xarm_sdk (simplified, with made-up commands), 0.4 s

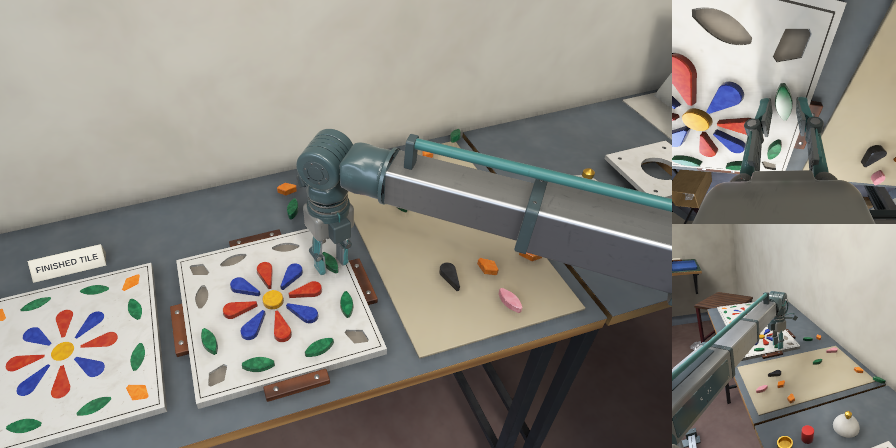R 683 503 31, 1 1 -100, 4 -100 0, 32. Base. Camera 69 776 780, 65 -30 -70, -46 -89 -4
arm.set_servo_cartesian([683.0, 502.9, 31.3, -179.7, -0.8, 2.2])
arm.set_gripper_position(283)
base.move(0.0, 0.0, 0.0)

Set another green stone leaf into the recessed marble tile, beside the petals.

arm.set_servo_cartesian([685.0, 498.4, 49.2, -179.7, -0.8, 2.2])
